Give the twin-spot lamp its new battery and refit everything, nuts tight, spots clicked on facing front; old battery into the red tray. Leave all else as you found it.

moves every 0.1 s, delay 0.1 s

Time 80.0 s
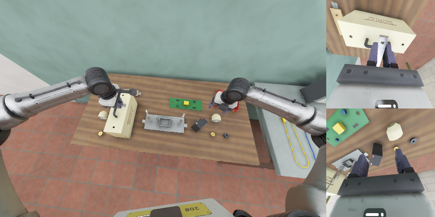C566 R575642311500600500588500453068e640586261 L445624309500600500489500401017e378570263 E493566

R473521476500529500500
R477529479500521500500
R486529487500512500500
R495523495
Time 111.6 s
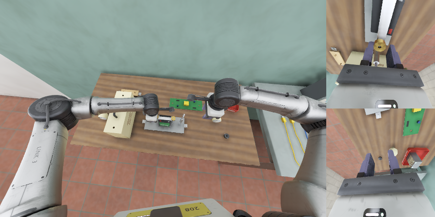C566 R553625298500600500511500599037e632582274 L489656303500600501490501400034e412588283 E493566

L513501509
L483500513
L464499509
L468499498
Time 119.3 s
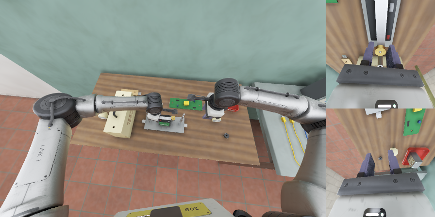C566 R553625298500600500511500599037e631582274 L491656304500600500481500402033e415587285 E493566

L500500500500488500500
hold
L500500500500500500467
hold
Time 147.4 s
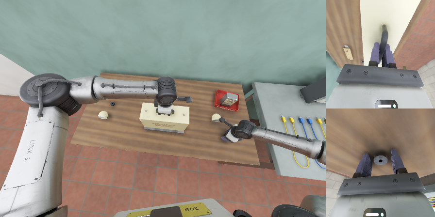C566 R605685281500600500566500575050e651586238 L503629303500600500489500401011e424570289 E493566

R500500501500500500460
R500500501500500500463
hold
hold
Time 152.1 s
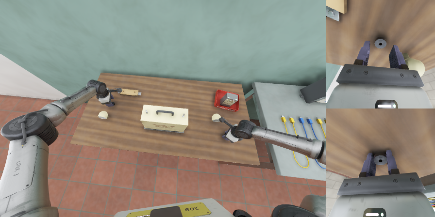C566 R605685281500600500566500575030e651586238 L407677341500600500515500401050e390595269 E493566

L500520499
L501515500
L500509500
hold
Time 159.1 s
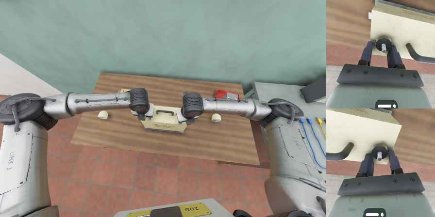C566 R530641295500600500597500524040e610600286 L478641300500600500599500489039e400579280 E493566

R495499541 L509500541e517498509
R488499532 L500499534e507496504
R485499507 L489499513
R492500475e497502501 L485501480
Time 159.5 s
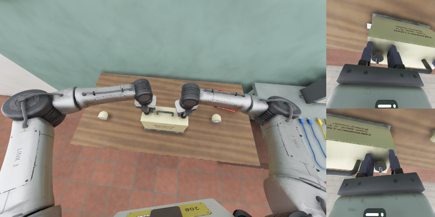C566 R527641306500600500597500524040e607599288 L480641311500600500599500489039e405579282 E493566

R504501458e511501493 L490501459
R514501469 L502501466
R515501493 L513500488
R509499525 L516499521
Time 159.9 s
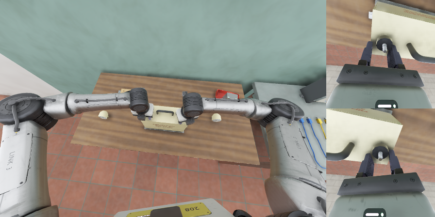C566 R530642295500600500597500524040e610599287 L478642300500600500599500489039e400579280 E493566

R496499541 L510499541
R488499532 L499499535
R485498507 L489499513
R493500476 L486500480
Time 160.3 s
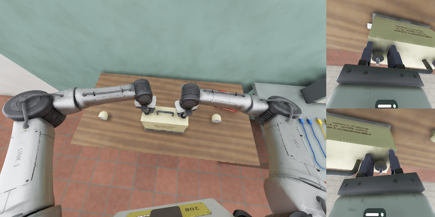C566 R528641306500600500597500524040e608598288 L480641311500600499599500489039e405580282 E493566

R504501459 L490501460e483497491
R514501469 L502501466
R515501493 L513500488
R509500525 L516499521
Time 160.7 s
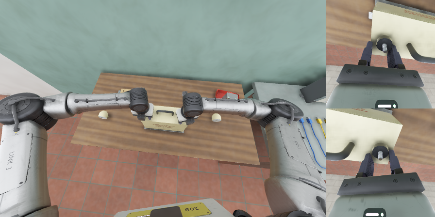C566 R530641295500600500597500524040e610600287 L478641300500600500599500489039e400579280 E493566

R496499541 L510499541
R488499532 L499499534
R486499508e484499510 L489499512
R492500476 L485500480
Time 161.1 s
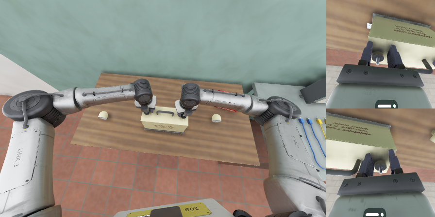C566 R527641306500600500597500524040e608599288 L480641311500600500599500489039e405579282 E493566

R504501458 L490501460
R513501468 L502501467e496498498
R516501494 L513500488
R509499526 L517499521
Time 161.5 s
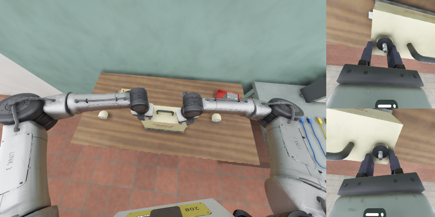C566 R530641295500600500597500524040e610599287 L478641300500600500599500489039e400579280 E493566

R496499541 L510499541
R488499532 L500499535
R486498508 L489499512
R492500476 L485501480
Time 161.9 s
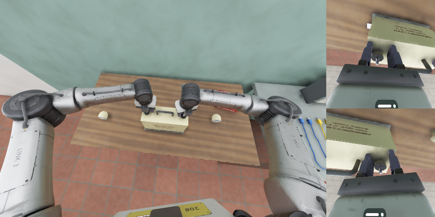C566 R527641306500600500597500524040e608599288 L480641311500600500599500489039e405579282 E493566

R503502458e511502493 L490501459
R513501469 L502501466
R516501494 L513501488
R509500525 L516500522
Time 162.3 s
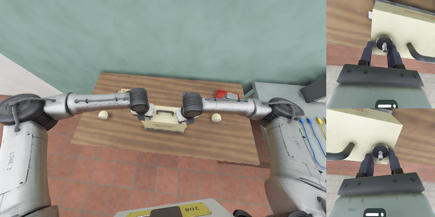C566 R530641295500600500597500524040e610599287 L478641300500600500599500489039e400579280 E493566

R496499541 L510499541e519497510
R487499531 L500499534e506494504
R485498507 L489499513e491496496
R492500476 L485500480
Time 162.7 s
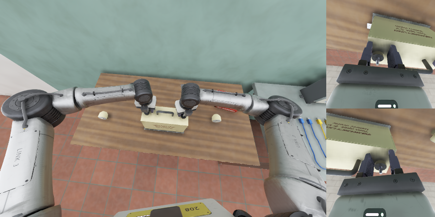C566 R527641306500600500597500524040e608598288 L480641311500600500599500489039e405579282 E493566

R504501459 L490501459
R513501468 L502501466
R516501494 L513500488
R508500525 L516499521
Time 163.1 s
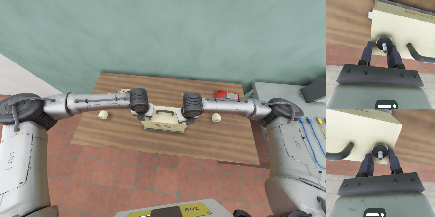C566 R530641295500600500597500524040e610599287 L478641300500600500599500489039e400579280 E493566

R496499541 L510499541
R488499531 L500499534
R485499507 L490499512
R492500476e497501502 L484500480e483496490
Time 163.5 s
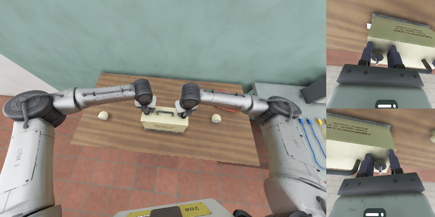C566 R528641306500600500597500524040e608599288 L480641311500600500599500489039e405580282 E493566

R504501459 L489501460e483497491
R513501469 L502501467
R515501494 L512501487
R508499525 L516499521
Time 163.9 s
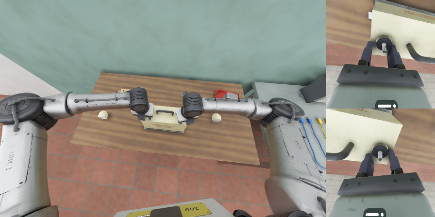C566 R530641295500600500597500524040e610599287 L478641300500600500599500489039e400579280 E493566

R497499542 L510499541
R488499532 L499498534
R485498507 L490498513
R493499477 L486500482
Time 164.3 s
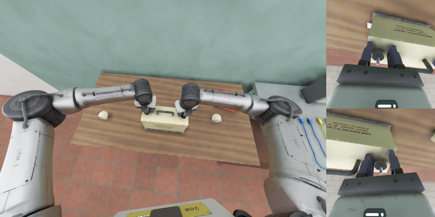C566 R527641306500600500597500524040e608598288 L479641311500600500599500489039e405579282 E493566

R504501459 L490501460e483497491
R514501468 L502502464
R516502492 L512501485
R509500522 L515500518
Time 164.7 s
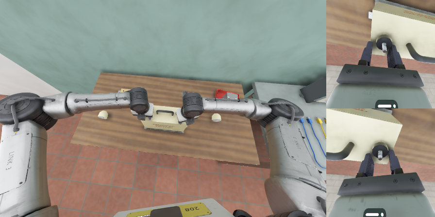C566 R530641295500600500597500524040e610599287 L478641300500600500599500489039e400578280 E493566

R499499537 L511499536
R498498532 L509498531
hold
hold
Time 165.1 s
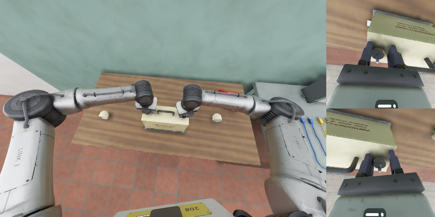C566 R529641304500600499597500524040e610598287 L481641309499600499599501490040e406579282 E493566

hold
R502499495e500497501 L500499496
R500499487501500500460 L496499489501500499460
R500500487500500500500 L495500489
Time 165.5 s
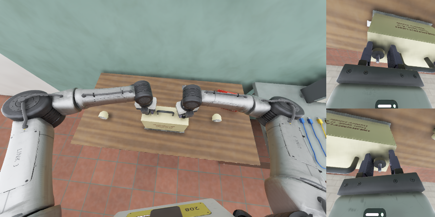C566 R529641303500600500597500524040e609598287 L480641308500600500599500489039e405579282 E493566

R499501492
hold
hold
L501499500
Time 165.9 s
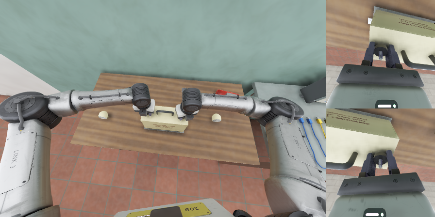C566 R529641300500600500597500524030e609598287 L479641306500600500599500490030e403579281 E493566

R501499502500501500500 L501499500500502500500
R500499502500509500500 L501499500500510500500
R500499502500518500500 L501499500500518500500
R501499501501522500500 L501499500500522500500
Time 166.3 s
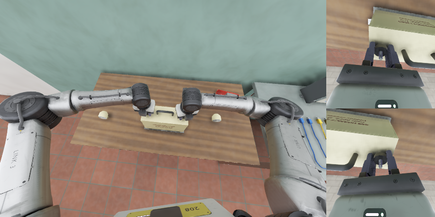C566 R529641300500600499599500516030e609599287 L479641306500600500598500481029e403579281 E493566

R501499500501522500500 L501499500500523500500e500493501
R501499500500522500500 L501499500500524500500
R501499500500521500500 L501499500500523500500
R501499500500514500500 L501499500500516500500
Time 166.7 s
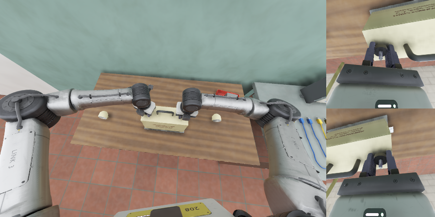C566 R529641300500600500599500484029e609601286 L479641306500600500588500452029e403577281 E493566

hold
hold
R501499500500502500515 L501499500500503500514
hold
hold
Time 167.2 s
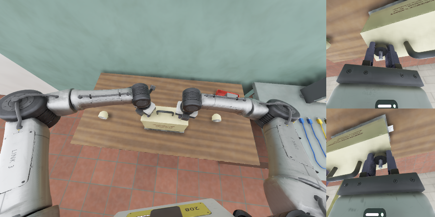C566 R529641300500600500597500477029e609601286 L479641306500600500584500446029e403577281 E493566

hold
hold
hold
R500498500500500500527 L500498500
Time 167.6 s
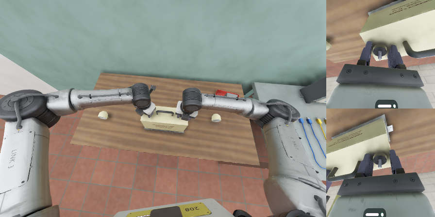C566 R529641300500600500597500476044e609601286 L479641306500600500583500444043e403577281 E493566

R500487500 L500486500
R500472500 L500472500500500500527
R501457501500498500500 L498462501
R505451502499495500500e504466509 L494461501500501500500
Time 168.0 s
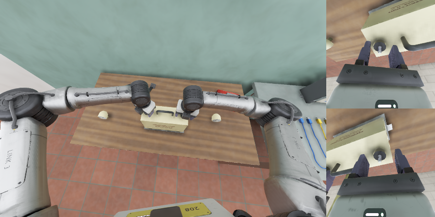C566 R529635300500600500597500476070e609599287 L479635305500600500583500444052e402574281 E493566

R517459503500490500500e515459502 L482473502500503500500
R530475504500484500500 L468488504500507500500
R540495505499474500500 L454504504499514500500
R545510506500466500500 L445514505499521500500e462503473
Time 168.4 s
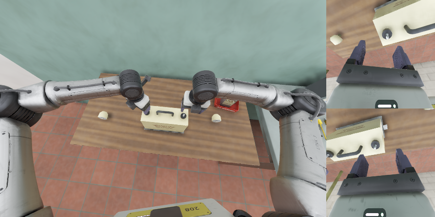C566 R536619301500600500600500490071e615585287 L471624307500600500580500440070e396568277 E493566

R546520506500463499500 L441522506500525500500
R546525506500462499500 L441525507501527500500
R545528507500461500500 L442527506500527500500
R544529506500461500500 L443527506500528501500
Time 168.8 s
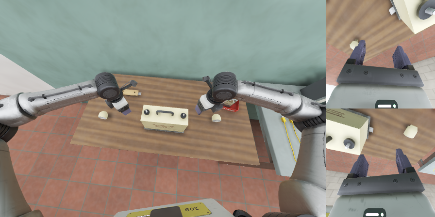C566 R555626304500600500591500541071e631585274 L447632309501600500554500416070e380571265 E493566

R542530506500461500500 L444529506500528501500e479508474
R541531506500461500500 L444530506500528500500e481506475
R540534506501461500500 L444530506500526500500e486507480
R539537506501463500500 L446531506500524500500
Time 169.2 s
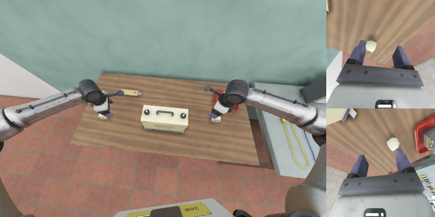C566 R573639307500600500554501584071e641585261 L423644312500600500516500401070e370575253 E493566

R535541505500471499500 L453531505501517500500
R528543504500480499500 L462531504501510501500
R516537502500489500500 L477528503500505501500
R506527501 L492522501
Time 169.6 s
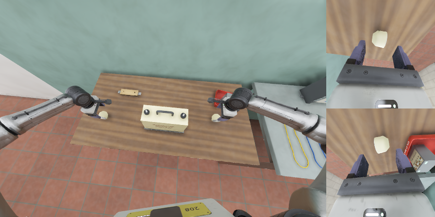C566 R588656309500600499514501599071e644587254 L403657314500600500491500400070e367580247 E493566

R501514501 L500512501
hold
hold
hold
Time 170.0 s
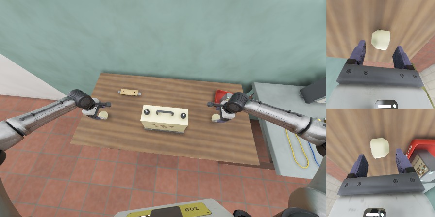C566 R590663309500600500510500599071e644589254 L400664314500600499489500401070e368583248 E493566

R500513500 L500513500
R500527500500499500500 L500527500
R500533499 L501533499e507513506
R501530499 L500530500e507511506
